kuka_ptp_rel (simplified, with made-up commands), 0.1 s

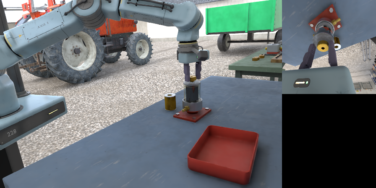R joints 145 -65 147 48 5 89 -158, 695 276 141, -1 0 -100, -62 -78 1, 37. Torso joints 585. Base. Camera 850 -452 324, -41 86 -30, 91 40 -9

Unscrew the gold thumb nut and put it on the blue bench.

PTP_REL {A1 -1.05, A2 -0.33, A3 -2.69, A4 0.63, A5 2.34, A6 0.41, A7 2.88}
GRIP(36.2)
